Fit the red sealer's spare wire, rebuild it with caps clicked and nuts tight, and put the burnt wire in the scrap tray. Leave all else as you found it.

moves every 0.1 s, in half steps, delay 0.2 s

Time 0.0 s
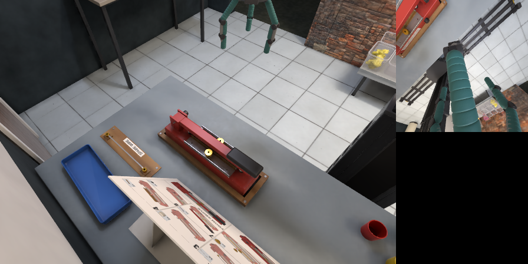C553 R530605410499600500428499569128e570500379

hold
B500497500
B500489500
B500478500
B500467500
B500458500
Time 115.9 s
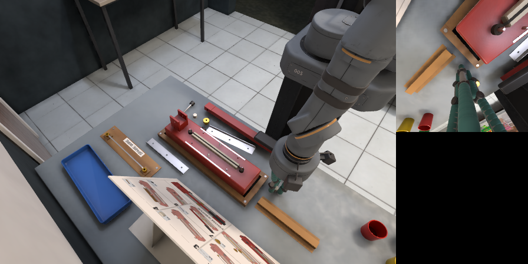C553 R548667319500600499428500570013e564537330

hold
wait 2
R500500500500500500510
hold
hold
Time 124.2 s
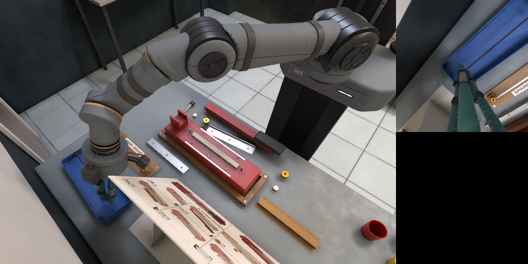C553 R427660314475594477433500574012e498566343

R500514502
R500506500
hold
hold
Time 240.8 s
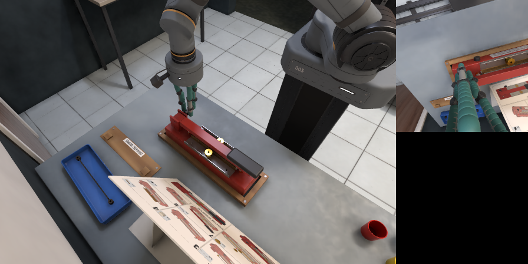C553 R484645381500600500596500473020e524528370

R495500493
hold
hold
R500500500500500500500
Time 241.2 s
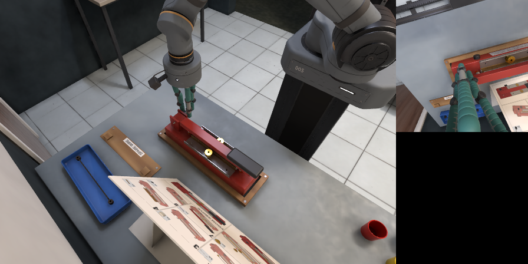C553 R484645380500600500596500473020e523529370

hold
hold
hold
R500500500500500500510
R500500500500500500506
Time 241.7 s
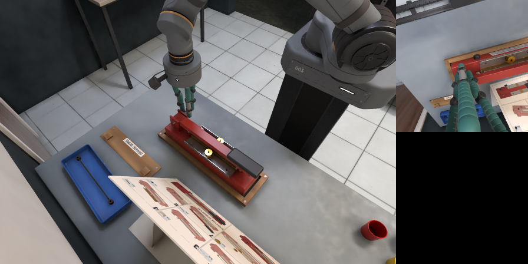C553 R484645380500600500596500473020e523529370

hold
hold
R500494498
R498482498
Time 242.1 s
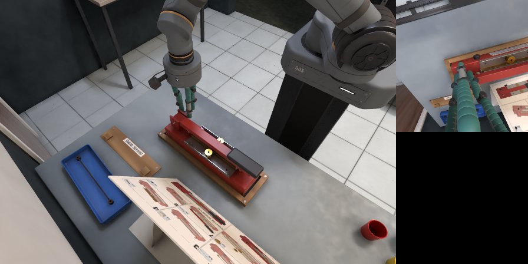C553 R484645380500600500596500473026e523529370

R498464500
R500448502
R505436509
R520426520500500500500
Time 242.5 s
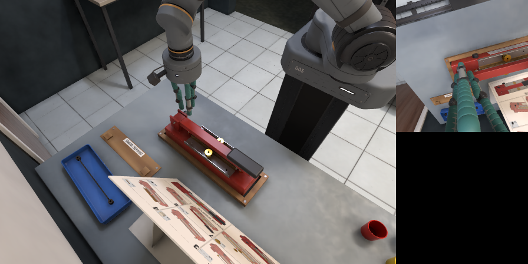C553 R484640380500600500596500473026e525526369

R529422531500500500540
R533432534500500500540
R529450529500500498540
R520468520500500498540
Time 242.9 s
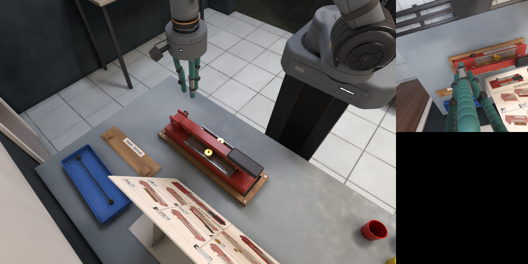C553 R489622385499600500596501473031e536515370

R513482513500500498540
R505492507500500498540
R502498502500500498535
hold
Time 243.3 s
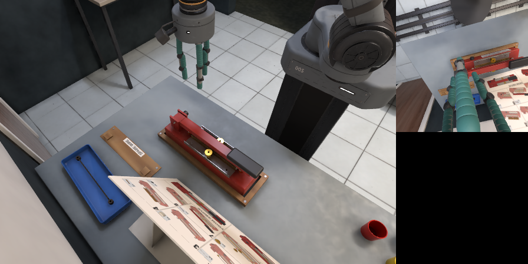C553 R492617388499600500596501474060e539512370

hold
hold
hold
hold
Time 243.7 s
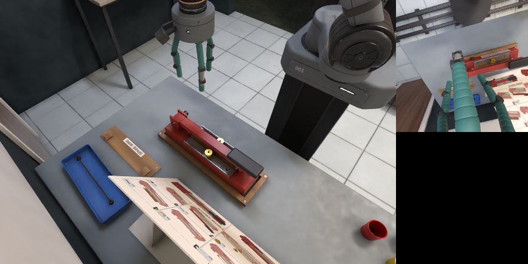C553 R492617388500600500596500474090e539512370

hold
hold
hold
hold
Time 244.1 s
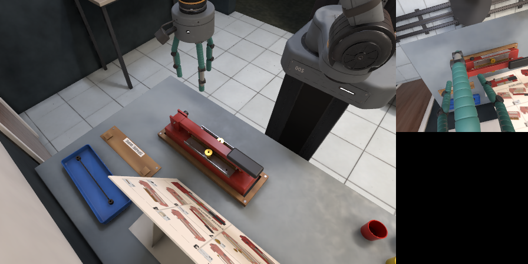C553 R492617388500600500596500474090e539512370

hold
hold
hold
hold
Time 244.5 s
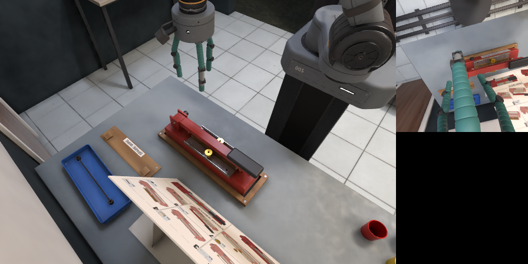C553 R492617388500600500596500474090e539512370

done
